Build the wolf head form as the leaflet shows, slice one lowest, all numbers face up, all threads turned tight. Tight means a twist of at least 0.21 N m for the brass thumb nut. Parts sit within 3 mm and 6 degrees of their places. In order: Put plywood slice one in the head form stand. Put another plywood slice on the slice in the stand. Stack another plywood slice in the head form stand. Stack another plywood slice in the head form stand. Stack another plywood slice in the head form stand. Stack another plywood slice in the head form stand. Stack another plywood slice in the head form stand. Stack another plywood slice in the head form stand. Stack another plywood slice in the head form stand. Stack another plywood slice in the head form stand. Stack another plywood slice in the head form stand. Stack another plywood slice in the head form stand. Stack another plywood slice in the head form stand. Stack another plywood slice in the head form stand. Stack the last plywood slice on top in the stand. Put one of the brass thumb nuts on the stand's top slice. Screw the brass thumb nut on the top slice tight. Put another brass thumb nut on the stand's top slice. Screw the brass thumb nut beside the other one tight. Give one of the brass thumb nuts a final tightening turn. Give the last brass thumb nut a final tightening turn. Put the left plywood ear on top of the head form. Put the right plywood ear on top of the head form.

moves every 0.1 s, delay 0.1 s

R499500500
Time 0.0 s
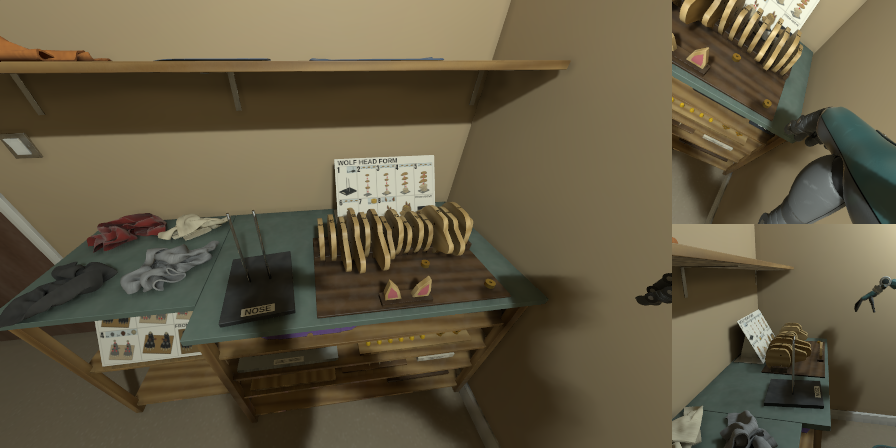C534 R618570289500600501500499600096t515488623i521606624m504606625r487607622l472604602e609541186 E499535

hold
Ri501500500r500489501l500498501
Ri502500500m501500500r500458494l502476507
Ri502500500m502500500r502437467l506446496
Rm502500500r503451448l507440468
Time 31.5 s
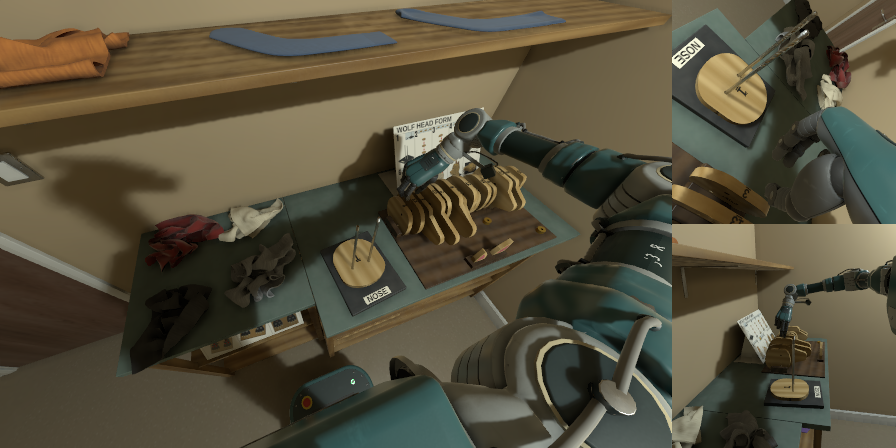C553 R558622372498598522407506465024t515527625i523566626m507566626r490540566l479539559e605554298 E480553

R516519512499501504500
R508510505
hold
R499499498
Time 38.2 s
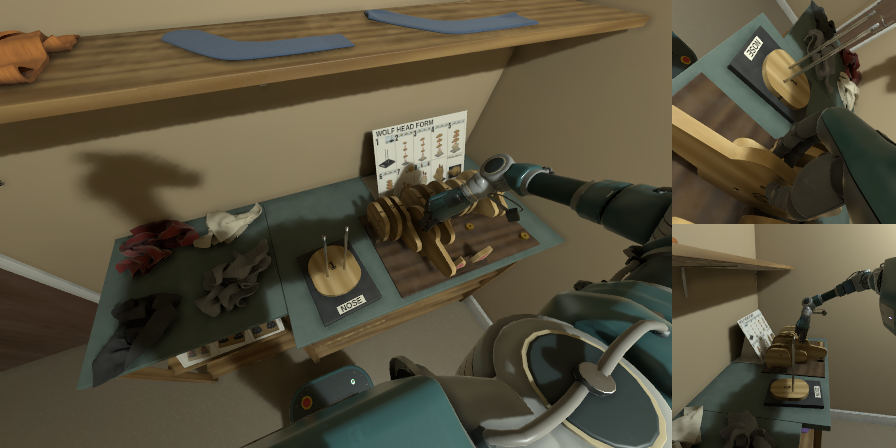C553 R573638354493598520406500465023t515527625i524565626m506565626r490542558l478541553e612554285 E480553

Rl500500503
Rr500501503l500501503
R498499498r500500502l500500502
hold
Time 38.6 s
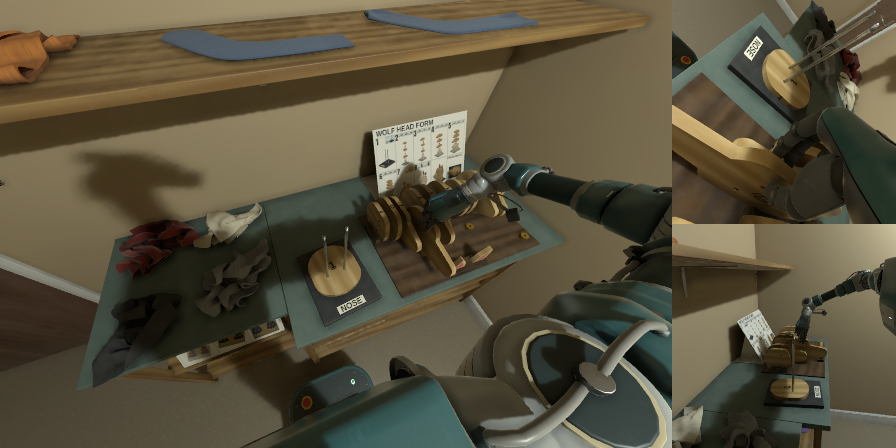C553 R573638354493598520406500465023t515528625i524566626m506565626r490541564l478540558e612554285 E480553

hold
Rl501500501
hold
R500493499
R500484499
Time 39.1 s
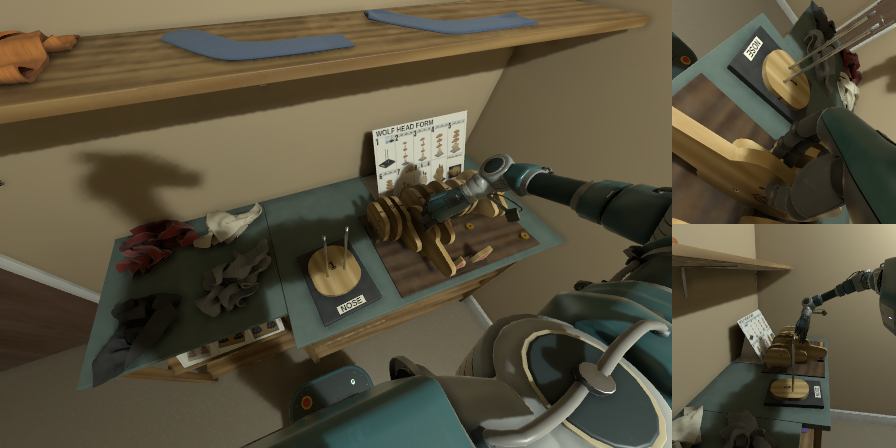C553 R573638354493598520406500465023t515528625i524566626m506565626r490540566l479539560e612554285 E480553

R499478501
R498478505502500499500
R497483513504500496500t500498500i500502500m500503500
R496492523507499493500
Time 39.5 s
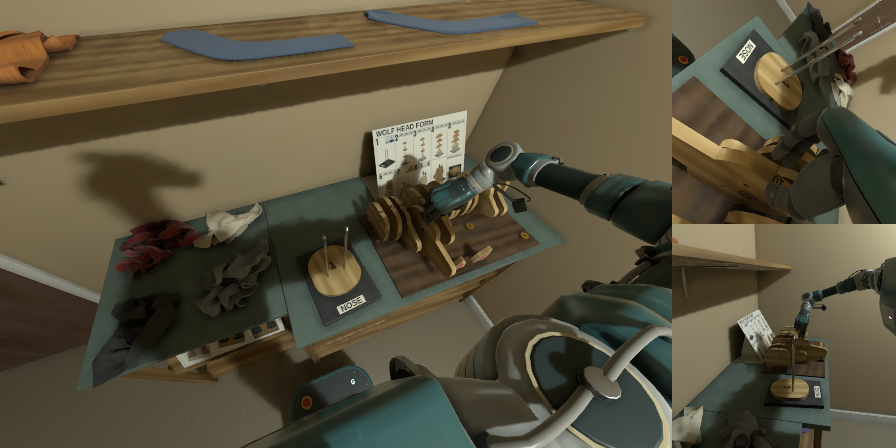C553 R573629356494597522406502465023t515528625i524566626m506566626r490540566l479539560e613553283 E480553

R494498533510499491500t500498500
R494500540512499490500
R494500541513498489500e487500525
R494500539513498489500e486498523
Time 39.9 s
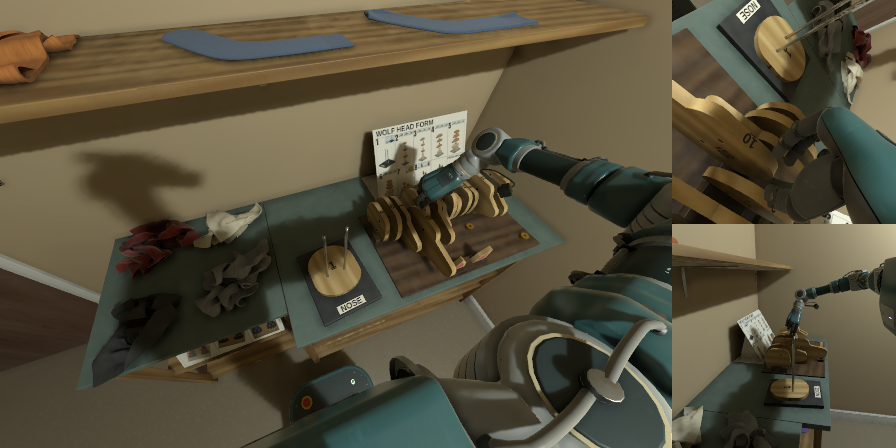C553 R571628372506593535408519465028t515526625i524568626m506568626r490540566l479539560e609554290 E480553

R494499533511499490500
R496499525509499492500
R498499516506499495500
R499499506503500498500
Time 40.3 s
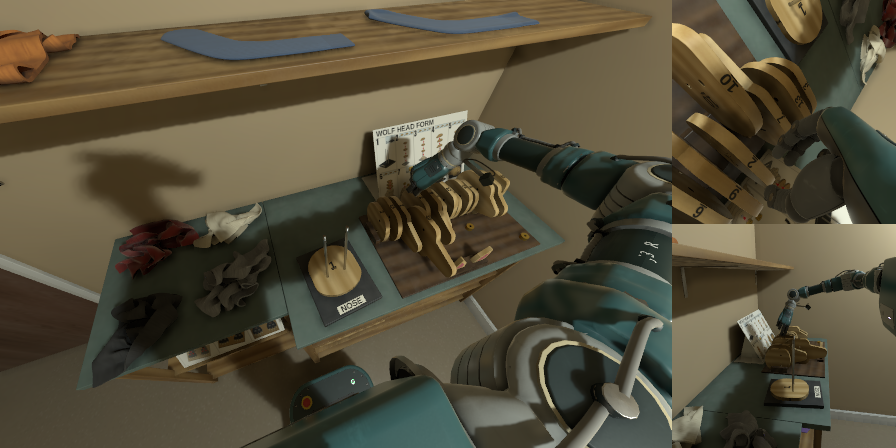C553 R570628386517586549413536468028t515525625i524568626m506568626r490540566l479539560e604554298 E480553

R499499500
hold
hold
R499499499498501499500
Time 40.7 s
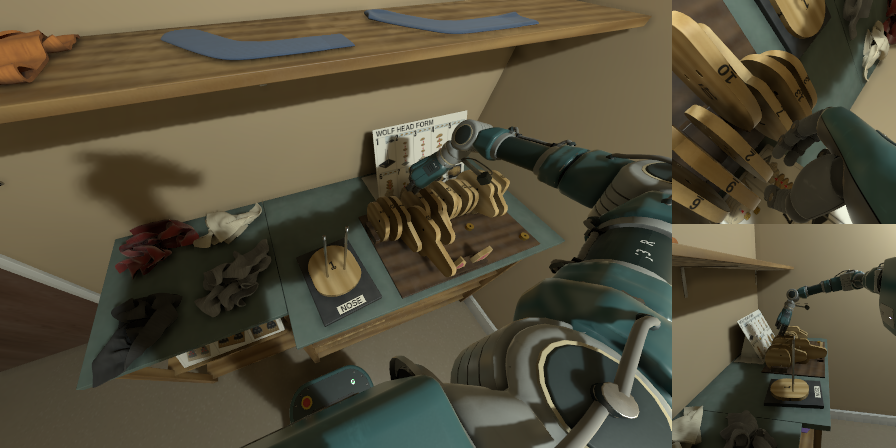C553 R570628387518585550413537468028t515525625i524568626m506568626r490540566l479539560e603554299 E480553

R499500499495502498500
R498500500493503497500
R498500500492503497500
R499500500492503497500
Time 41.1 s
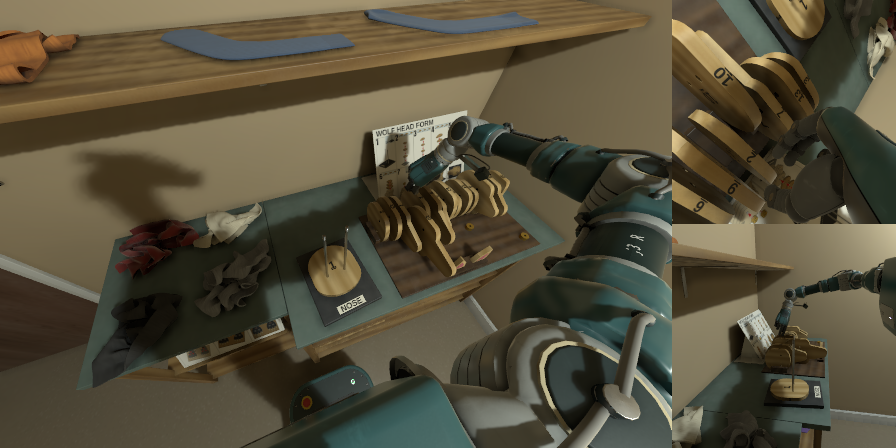C553 R570629387521587544413537468028t515525625i524568626m506568626r490540566l479539560e601554302 E480553

R499501499493503497500
R499505499495503498500
R499511499497502498500
R499517498
